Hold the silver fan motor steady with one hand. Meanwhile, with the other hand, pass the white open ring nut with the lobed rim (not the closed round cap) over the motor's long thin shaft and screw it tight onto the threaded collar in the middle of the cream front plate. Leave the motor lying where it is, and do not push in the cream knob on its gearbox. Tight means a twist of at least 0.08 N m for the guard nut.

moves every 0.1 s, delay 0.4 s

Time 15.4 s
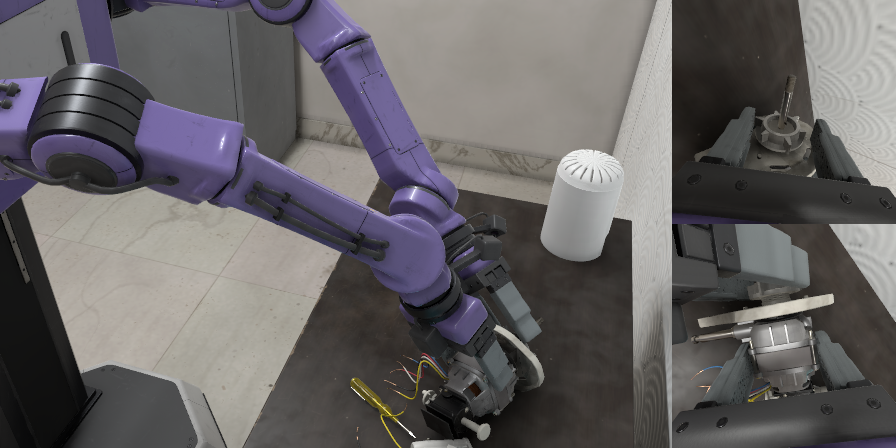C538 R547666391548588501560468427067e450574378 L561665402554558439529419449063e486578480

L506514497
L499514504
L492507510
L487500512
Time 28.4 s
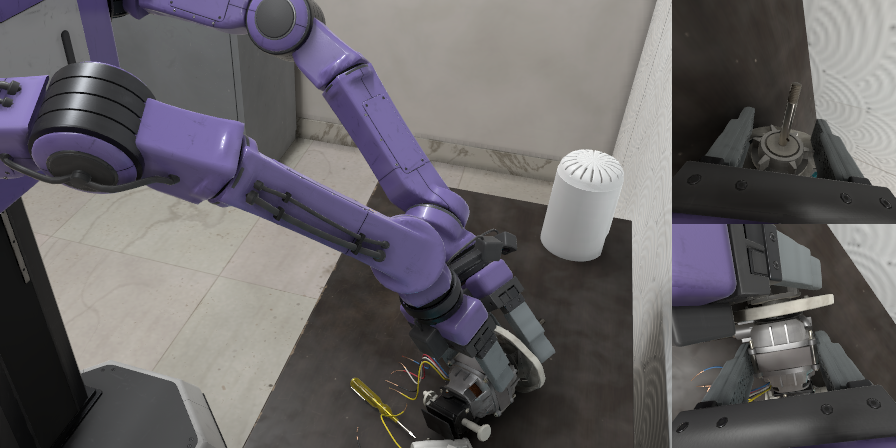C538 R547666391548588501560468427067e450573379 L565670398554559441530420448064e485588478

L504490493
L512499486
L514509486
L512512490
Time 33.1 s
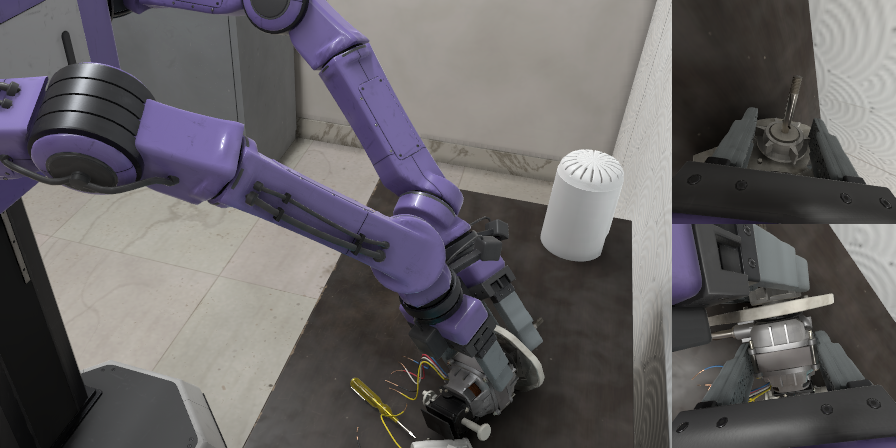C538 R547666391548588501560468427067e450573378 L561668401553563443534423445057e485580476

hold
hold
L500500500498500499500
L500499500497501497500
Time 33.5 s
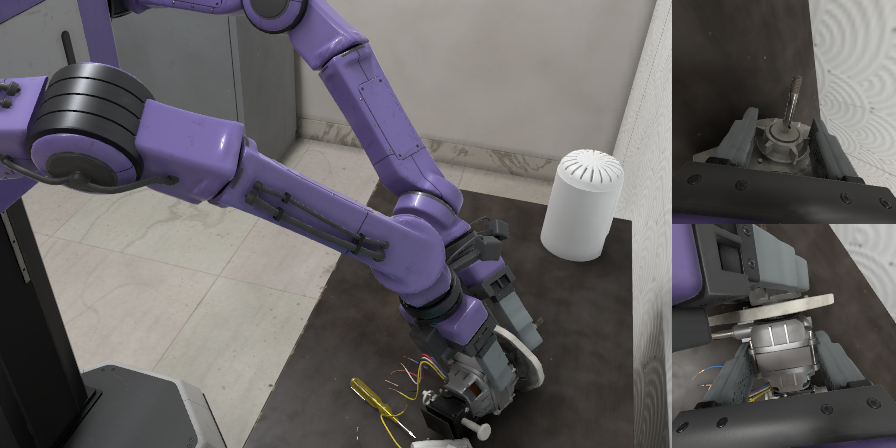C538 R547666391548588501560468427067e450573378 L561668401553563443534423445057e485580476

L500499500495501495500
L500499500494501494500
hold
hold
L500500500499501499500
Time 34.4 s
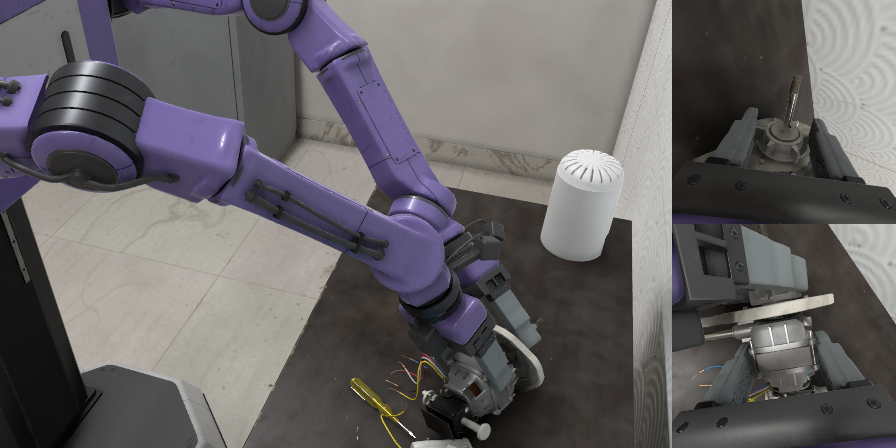C538 R547666391548588501560468427067e450573378 L561668401555557440529419449057e485580476

hold
hold
L500500499
R499498500 L499499500
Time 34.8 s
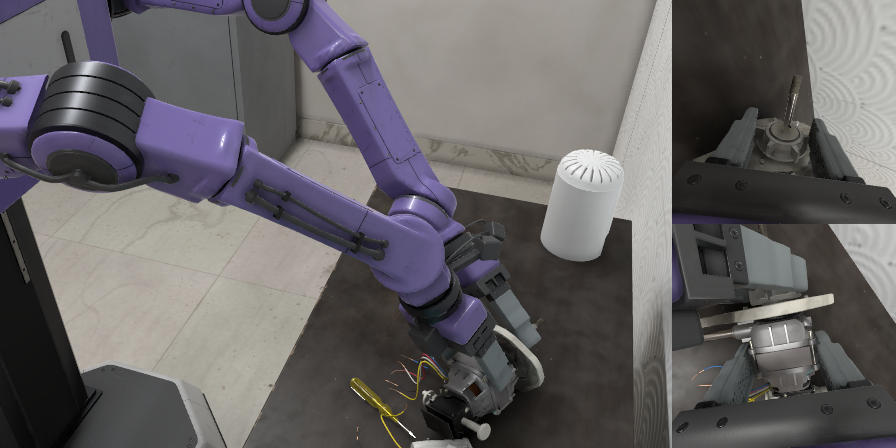C538 R547666391548588501560468427067e450573378 L561668401555557439529419449057e485580477

R496492500 L495494506
R492483500 L489487514
R487474500 L485479521
R483469500500500500503 L483473525500500500507
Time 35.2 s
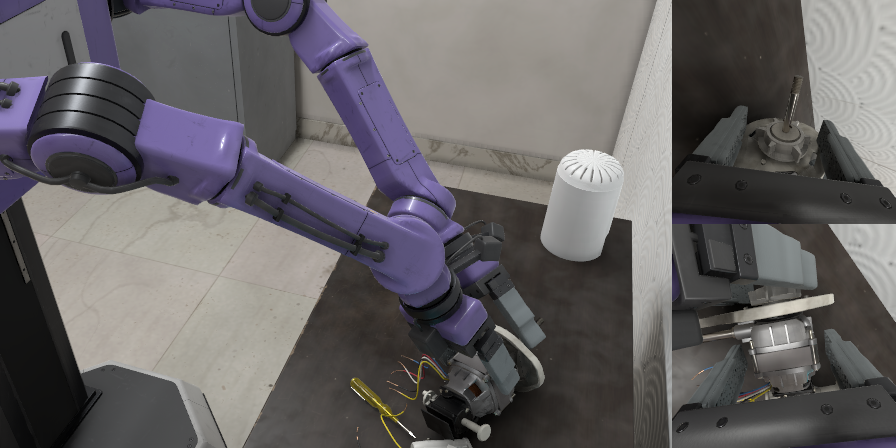C538 R547666391548588502560468427086e450573378 L561668401556556439528418450078e485580477

R481466500 L484466527
R480465500500500501504 L485459528500500500511
R480463500 L486454528
R479462500e482460499 L486452527500501501503
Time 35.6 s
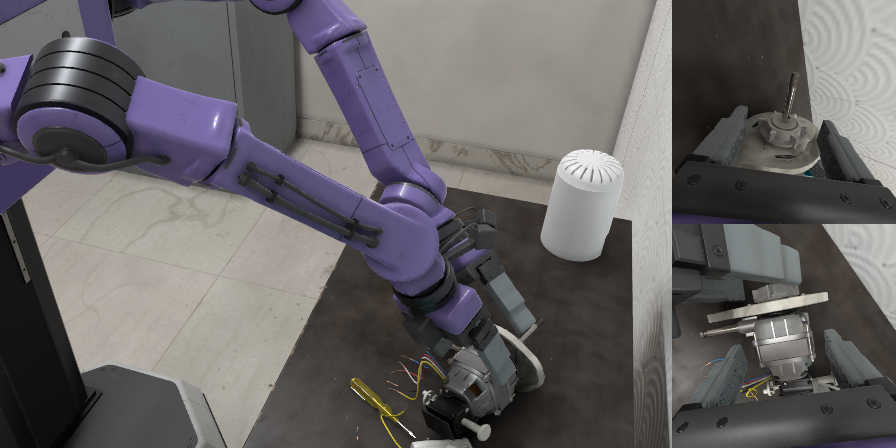C538 R544660391548588502560468427086e449567377 L558664405556556439528418450078e485573478

R481466500e483466500 L488458523
R485473499 L491467518
R491484499 L495480511500500500500
hold
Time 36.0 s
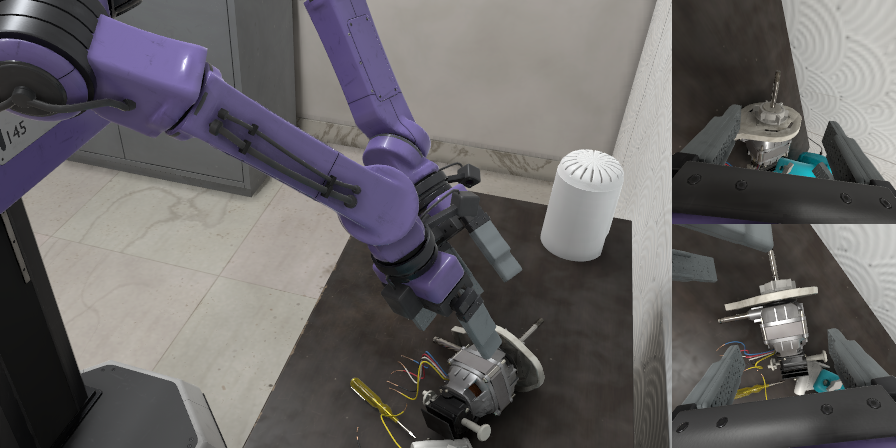C538 R538650391548588501560468427093e445554375 L553652414556556439528418450091e483557484

hold
L500500500
R500500501
hold
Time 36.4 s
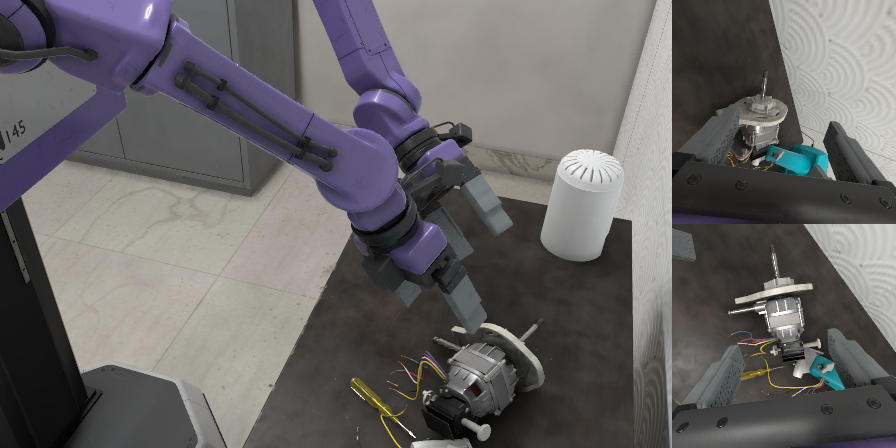C538 R533640391548588501560468427093e439544375 L549639421555556439528418450094e480545492

hold
hold
hold
hold
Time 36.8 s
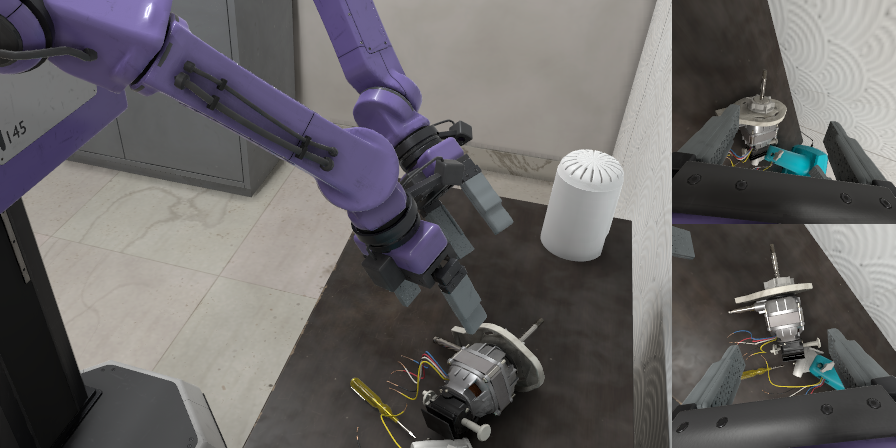C538 R533640391547588501560469427093e439543375 L550639421555556439528418450094e479545493

hold
hold
hold
hold
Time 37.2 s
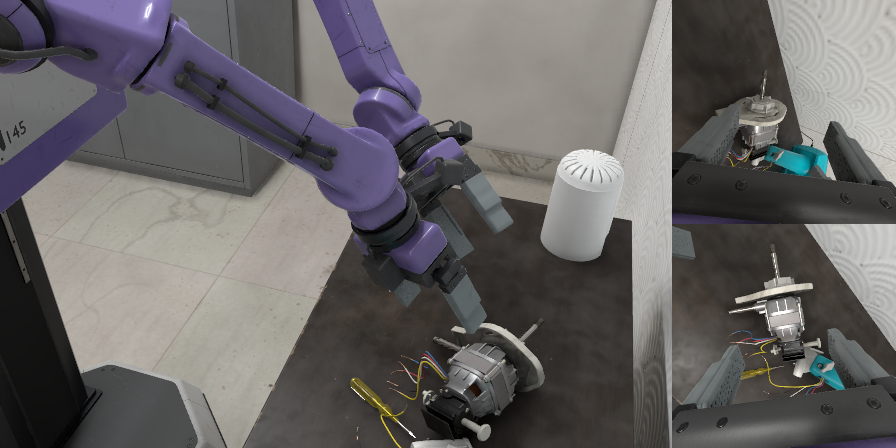C538 R533640391547588502560469427093e439543375 L550639421555556439528418450094e479545493

hold
hold
hold
hold
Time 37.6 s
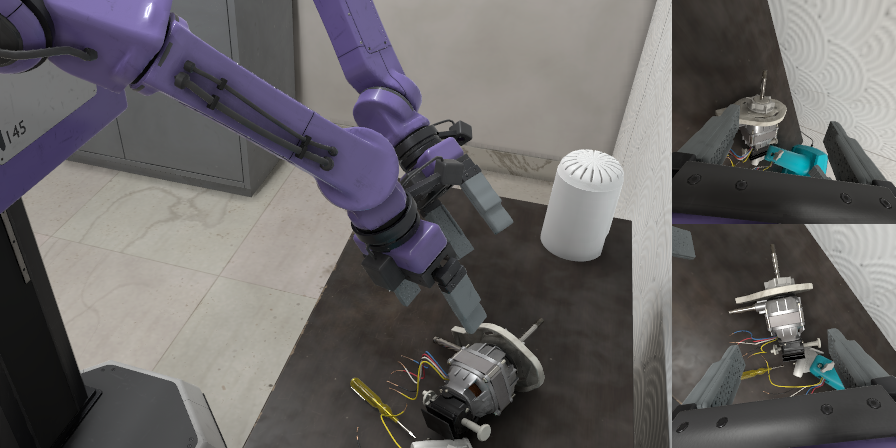C538 R533640391547588501560469427093e439543375 L550639421555556439528418450094e479545493

done
